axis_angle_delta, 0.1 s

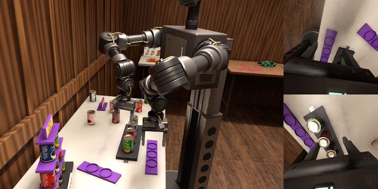R 406 22 161, 1 0 -100, 79 -61 1, 75. L 331 252 154, 0 0 -100, 93 -36 0, 82. Base. Camera 726 1064 750, -34 -86 -37, -94 35 6

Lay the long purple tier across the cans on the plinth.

right position: 0.4 -5.7 -0.1; rotation: -0.49 0.87 -0.05 0.4
left position: -1.9 -3.7 -3.5; rotation: 0.01 -0.08 -1.00 0.9
base: 0.0 0.0 0.0
